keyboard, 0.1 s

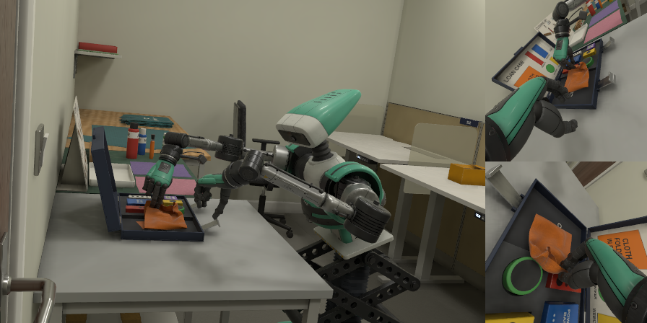R -220 491 1655, -24 97 5, -4 4 -100, 0, tips 15 36 125, 24 48 125, 7 49 126, -10 40 61, -21 40 56. L -44 424 1444, -19 96 19, 69 27 -67, 44, tips 15 -17 124, 24 -76 125, 6 -76 125, -10 -40 66, -22 -39 59. Base. Camera 541, 2 19 98, 99 -12 0

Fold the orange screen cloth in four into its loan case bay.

R> ring 0 0 -1 little 0 1 -1
